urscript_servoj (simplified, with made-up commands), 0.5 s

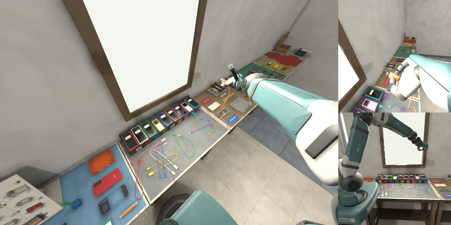R joints -41 14 96 14 58, 533 457 458, 3 70 -71, 100 -3 1, 0, tips 19 36 106, 19 55 107, 7 45 63. Torso joints 698. Base. Head 52 50. Camera -7 234 825, 39 51 -77, 79 -62 0
servoj([-0.7165, 0.2400, 1.6798, 0.2457, 1.0155])
rq_move(255)
set_thumb([0.019, 0.036, 0.106])
set_index([0.019, 0.055, 0.107])
set_middle([0.007, 0.045, 0.063])
set_torso([0.698])
set_base([0.000, 0.000, 0.0000])
set_head([0.9075, 0.8724])

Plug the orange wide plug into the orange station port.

servoj([-0.7154, 0.2411, 1.6787, 0.2456, 1.0149])
set_thumb([0.019, 0.043, 0.103])
set_index([0.020, 0.049, 0.104])
set_middle([0.007, 0.045, 0.062])
set_base([-0.113, 0.000, 0.0000])
